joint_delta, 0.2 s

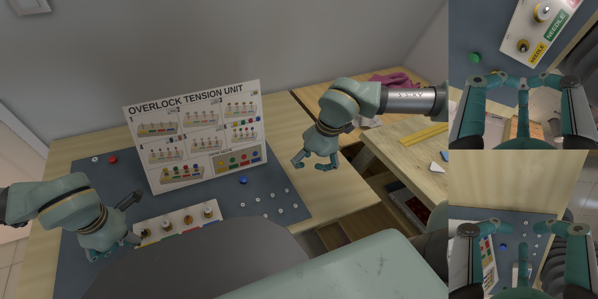R joints 95 75 -112 124 -126 89 49, 358 -379 136, 0 0 -100, -91 42 0, 36, tips 0 -26 132, 23 13 133, -23 13 133. L joints 83 42 -108 139 -140 95 -49, 313 169 110, 0 0 -100, -49 -87 0, 15, tips 0 15 132, 14 -8 132, -14 -8 132. Torso joints 390. Base. Head -18 51. Camera 97 -25 658, 59 -20 -78, -32 -95 0

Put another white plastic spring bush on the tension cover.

R500501500500500500500500t500500500i500499500m500500500 L487385529448512522550485t500496498i494503496m506504496 B500500500
